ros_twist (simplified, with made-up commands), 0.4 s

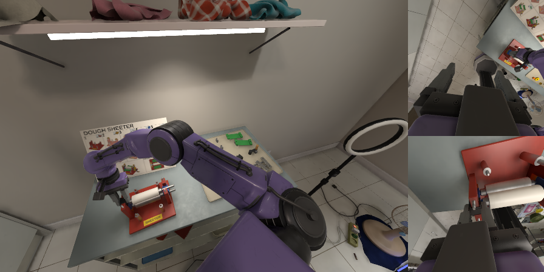R 528 30 127, -24 9 -97, -34 -94 0, 25. L 549 301 475, 0 0 -100, 0 -100 0, 94. Base. Head -42 42. Camera 112 -56 717, 55 -50 -67, -67 -74 0

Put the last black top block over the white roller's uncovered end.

right_twist: {linear: {x: 0.000, y: 0.000, z: 0.007}, angular: {x: 0.00, y: 0.00, z: 0.00}}
right_gripper: {position: 0.040}
left_twist: {linear: {x: 0.000, y: 0.000, z: 0.000}, angular: {x: 0.00, y: 0.00, z: 0.00}}
left_gripper: {position: 0.094}
cmd_vel: {linear: {x: 0.000, y: 0.000}, angular: {z: 0.000}}
head: {pan: 0.00, tilt: 0.00}
